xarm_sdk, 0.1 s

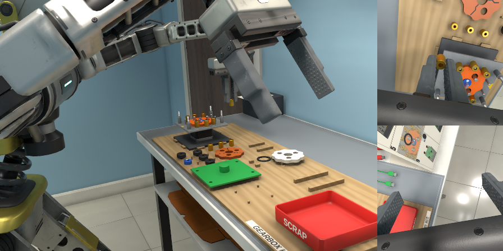R 470 -514 288, 37 -41 -83, -74 -67 0, 110. L 525 184 143, 0 0 -100, -96 -28 0, 13. Base. Camera 328 -906 378, 6 96 -27, 99 -8 -8
right.set_servo_cartesian([470.0, -514.2, 288.3, -180.0, -33.6, -47.9])
right.set_gripper_position(850)
left.set_servo_cartesian([525.4, 184.1, 143.2, -180.0, -0.1, -73.6])
left.set_gripper_position(99)
base.move(0.0, 0.0, 0.0)

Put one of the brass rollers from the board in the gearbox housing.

right.set_servo_cartesian([470.0, -513.6, 288.7, -180.0, -33.5, -47.8])
left.set_servo_cartesian([493.9, 227.8, 147.2, -180.2, -0.1, -73.6])
left.set_gripper_position(0)
